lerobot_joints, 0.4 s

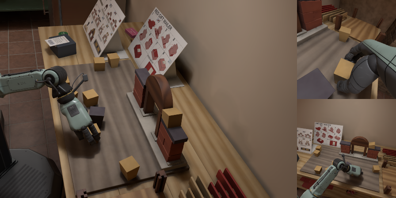R joints -18 -13 125 -21 -76 62, 496 84 61, 21 27 -94, 78 -62 0, 53, tips 19 19 149, 31 90 150, 9 92 150, -13 48 80. Torso joints 672. Base. Camera 941 -586 926, -25 73 -64, 90 41 12
{"j1.pos": -18.1, "j2.pos": -13.3, "j3.pos": 124.7, "j4.pos": -21.2, "j5.pos": -76.0, "j6.pos": 61.9, "grip.pos": 46, "thumb_x.pos": 19.1, "thumb_y.pos": 19.0, "thumb_z.pos": 148.7, "index_x.pos": 30.8, "index_y.pos": 90.2, "index_z.pos": 150.2, "middle_x.pos": 8.5, "middle_y.pos": 91.5, "middle_z.pos": 149.5, "ring_x.pos": -13.3, "ring_y.pos": 48.4, "ring_z.pos": 79.7, "t1.pos": 671.7, "forward.pos": 0.0, "left.pos": 0.0, "turn_left.pos": 0.0}

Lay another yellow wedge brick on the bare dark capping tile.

{"j1.pos": -18.1, "j2.pos": -12.1, "j3.pos": 126.8, "j4.pos": -20.9, "j5.pos": -79.6, "j6.pos": 58.3, "grip.pos": 29, "thumb_x.pos": 21.2, "thumb_y.pos": 49.2, "thumb_z.pos": 141.8, "index_x.pos": 29.6, "index_y.pos": 75.9, "index_z.pos": 147.1, "middle_x.pos": 7.6, "middle_y.pos": 75.6, "middle_z.pos": 146.0, "ring_x.pos": -13.3, "ring_y.pos": 48.4, "ring_z.pos": 74.5, "t1.pos": 671.8, "forward.pos": 0.0, "left.pos": 0.0, "turn_left.pos": 0.0}
